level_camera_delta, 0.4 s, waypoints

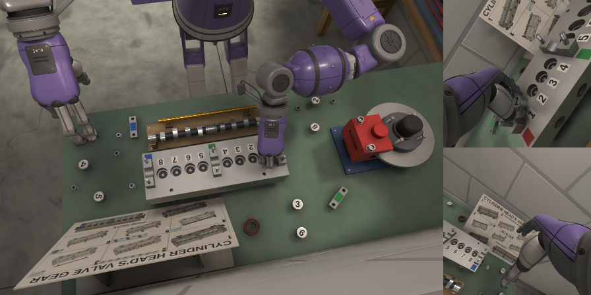R -229 468 255, 0 100 0, 18 0 -98, 96, tips 15 -12 123, 23 106 124, 6 106 125, -9 40 66. L 148 756 277, 22 97 -5, 14 2 99, 22, tips 15 -28 124, 24 -66 125, 6 -64 125, -10 -43 56. Base. Camera 868, 2 93 36, 100 -3 0

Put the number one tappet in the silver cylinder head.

R500500499500500500500t500500500i499500500m500500500r500500500 L500500500502500499503t500501500i500498500m500498500r500500500 B500500500
